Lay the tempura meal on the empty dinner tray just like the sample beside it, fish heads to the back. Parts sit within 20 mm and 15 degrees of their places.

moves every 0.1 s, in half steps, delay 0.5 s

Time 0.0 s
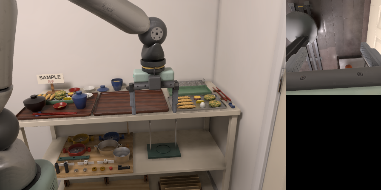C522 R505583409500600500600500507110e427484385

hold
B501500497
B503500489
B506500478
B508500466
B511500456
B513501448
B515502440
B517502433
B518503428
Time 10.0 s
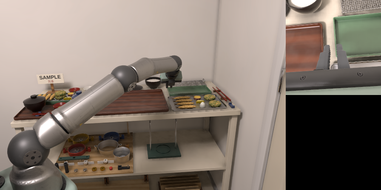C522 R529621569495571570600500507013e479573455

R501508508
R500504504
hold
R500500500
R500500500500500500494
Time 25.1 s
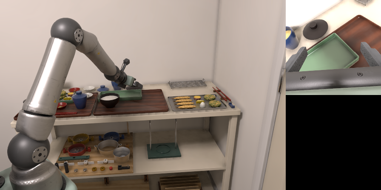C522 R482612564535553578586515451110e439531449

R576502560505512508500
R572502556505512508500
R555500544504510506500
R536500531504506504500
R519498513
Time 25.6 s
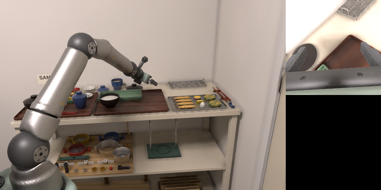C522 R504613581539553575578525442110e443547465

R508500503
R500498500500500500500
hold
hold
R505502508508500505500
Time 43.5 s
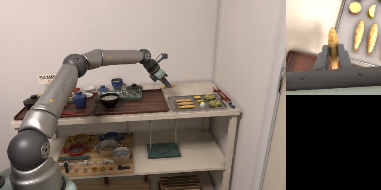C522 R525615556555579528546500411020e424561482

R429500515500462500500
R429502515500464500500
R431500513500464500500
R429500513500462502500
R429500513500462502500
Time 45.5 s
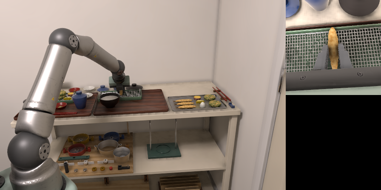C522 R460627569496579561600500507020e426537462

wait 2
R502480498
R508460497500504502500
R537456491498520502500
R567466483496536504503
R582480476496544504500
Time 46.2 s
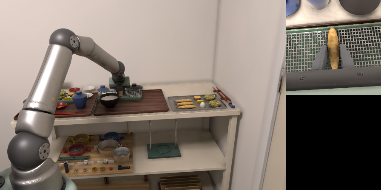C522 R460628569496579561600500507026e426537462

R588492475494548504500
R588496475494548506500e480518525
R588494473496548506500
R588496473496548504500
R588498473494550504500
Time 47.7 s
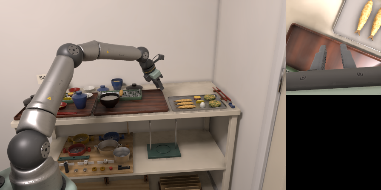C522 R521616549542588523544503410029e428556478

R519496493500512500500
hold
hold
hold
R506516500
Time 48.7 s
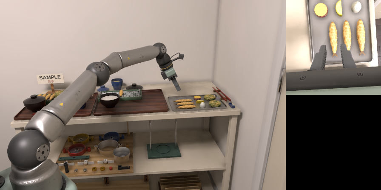C522 R540615542544590503507500400029e449572479

R512532501
R506518502500500500497
R504510502500500500496
hold
hold
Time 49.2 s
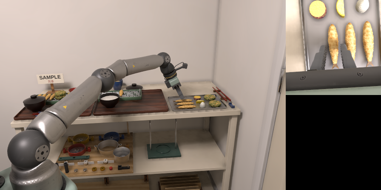C522 R546628543544590503507500400029e453579479

R500500500500500500497
R500502500500500500496
hold
hold
R500500500500500500497
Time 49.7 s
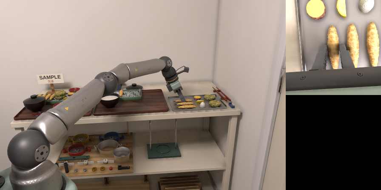C522 R547632543544590503507500400025e456583479

R500500500500500500496
R500500500500500500509
R500494500
R500486500500500500497
R500476500500500500509
R500472498
R502480500
R500494500
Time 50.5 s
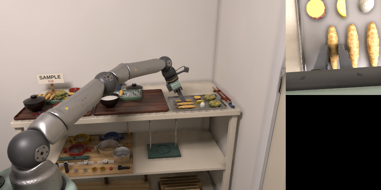C522 R547632543544590503507500400019e456583479

R500502500
hold
hold
hold
hold
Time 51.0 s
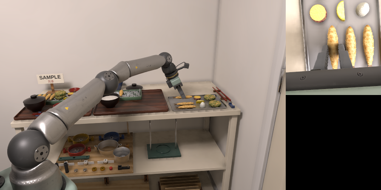C522 R547627543544590503507500400020e458582478

R496476498
R486452495500496500500e476470504
R460446501500484500500e435442515
R435456511500474500500e409424515
R421474516500468500500
R418494520500464500500
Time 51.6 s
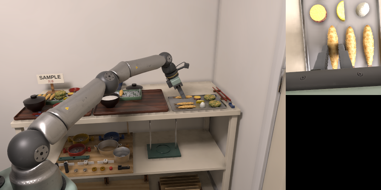C522 R547627543544590503507500400020e457581477

R418502522498462500500
R416500524498462500500
R416500524500462500500
R418500522500464500500
R418500522500464500500
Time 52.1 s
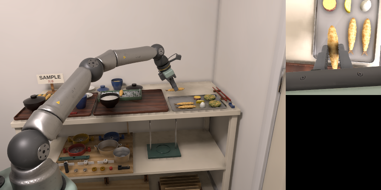C522 R532616545542590513528500404020e436563480

R416500524500462502500e461466479
R416498522500462502500
R416498522500464500500
R416500522500464500500
R414500523500462500500
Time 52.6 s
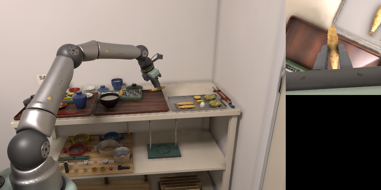C522 R509616551535590527560500420020e421549475

R416500522500462500500
R416500520500462500500
R414500520500464502500
R416500522500464502500e487490489
R416500522500462500500
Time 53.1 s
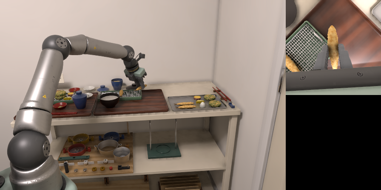C522 R488616557525590537583500444020e414543470

R416504520498462500500
R423516516500466500500
R433532515500470500500
R455544511500482502500
R479550506500492502500
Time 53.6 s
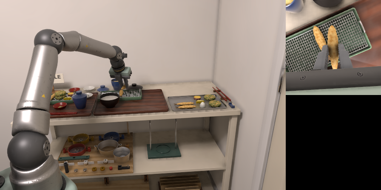C522 R462616563509590543598500481020e410537465

R494538502
R500520498
R500508498
R500504500500500500510
R500502502500500500506
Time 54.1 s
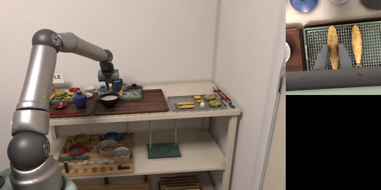C522 R445624567497590544600500506020e410538466

hold
hold
hold
hold
hold
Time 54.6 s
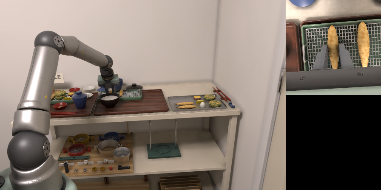C522 R444628567497590544600500507030e410539467

R502476498
R510454495500504500500
R541452485498518502500e495490490
R574466474494534504500
R593480465494544506500
R601490462493548508500
R603496462491548507500
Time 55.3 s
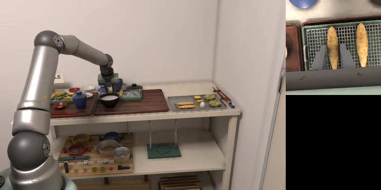C522 R445623567497590544600500506026e410537465

R603498462492548505500
R601496462494550506500e522524522
R601496462494548506500e526530524
R601496462492548505500e536532525
R601496460492548505500e544534523
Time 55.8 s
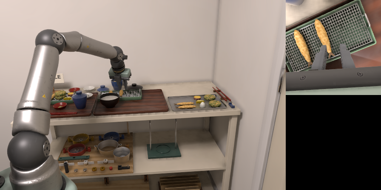C522 R470618558508593537594505466026e414538466

R601496460494548506500e552538522
R599496461494548506500
R599496461494548506500
R599496461494548506500
R597496461493548508500
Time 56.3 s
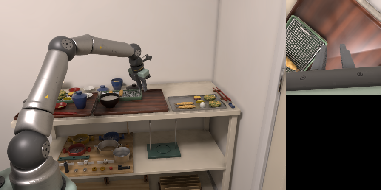C522 R498616547518596523568505427026e423546472

R593496463494544506500
R575496470494534504500
R550498482496524504500
R523498492500512502500
R506500496
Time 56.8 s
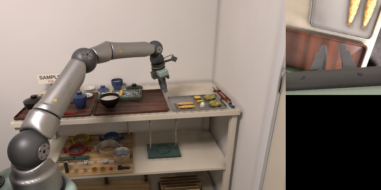C522 R523615537519598510531503405026e438557475

hold
R502500502
hold
hold
R502516500
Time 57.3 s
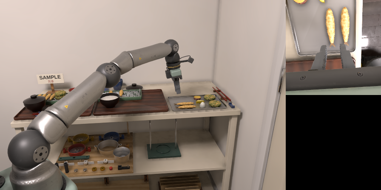C522 R538615531517599501507500400026e461572472

R506534502
R510548505
R514556505
R512556503
R510548503
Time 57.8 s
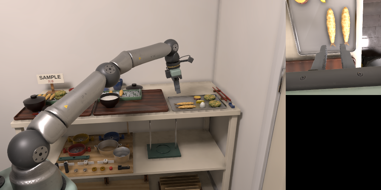C522 R538615531517598502508500400026e460572472

R508534503
R506520502500502500497
R502508502500502500496
R502506500
hold
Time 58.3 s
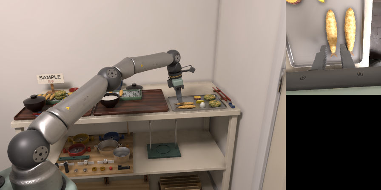C522 R541630532517599502508500400026e461577474

hold
R500500500500500500497
R500500500500500500496
hold
R500500500500500500497
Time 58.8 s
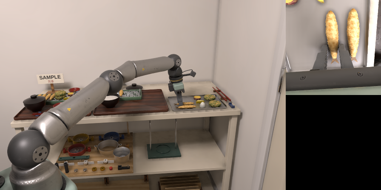C522 R542633533517599501507500400022e463580474

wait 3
R500494500
R500486500
R500476500
R498470500
R498480500
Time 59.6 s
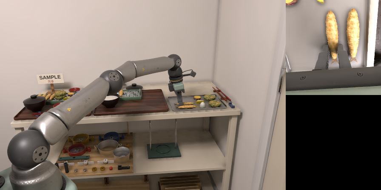C522 R542633533517599501507500400017e463580474

hold
hold
hold
R496476498
R488454495500496500500
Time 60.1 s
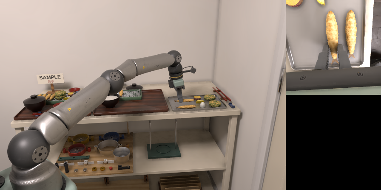C522 R542627533517599501507500400017e464579472

R464446501500484498500e449446514
R441456514500472500500e422438520
R428474521500466500500
R430494521498464500500
R426500526498464500500
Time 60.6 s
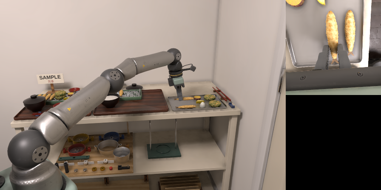C522 R541623532517599502508500400017e463576472

R426500526500464500500
R428500527500462500500
R428500527500462500500
R430500525500464500500
R428498525500464500500
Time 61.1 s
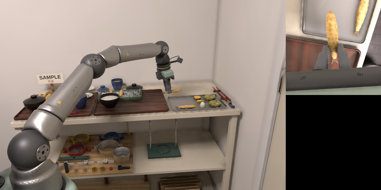C522 R522617537516598507539500408017e443561476

R428500527500462500500
R428500527498462500500e462484497
R428498527498464502500e464488497
R428500527500464502500e468486496
R430500525500464500500e471484492
